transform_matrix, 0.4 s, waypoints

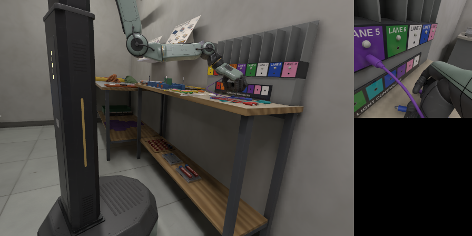R 560 -377 884, 45 3 -89, 7 -100 1, 10, tips 22 36 129, 24 77 131, 8 53 90, -14 48 80. Base. Camera -310 -827 934, 69 69 -23, 72 -69 7
matrix: 0.890 0.070 0.450 0.560 0.066 -0.998 0.026 -0.377 0.451 0.007 -0.893 0.884; gripper: 0.010; thumb: 0.022 0.036 0.129; index: 0.024 0.077 0.131; middle: 0.008 0.053 0.090; ring: -0.014 0.048 0.080
base: 0.000 0.000 0.000

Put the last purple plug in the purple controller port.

matrix: 0.835 -0.261 0.484 0.512 -0.224 -0.965 -0.134 -0.417 0.502 0.003 -0.865 0.885; thumb: 0.023 0.036 0.130; ring: -0.014 0.049 0.079
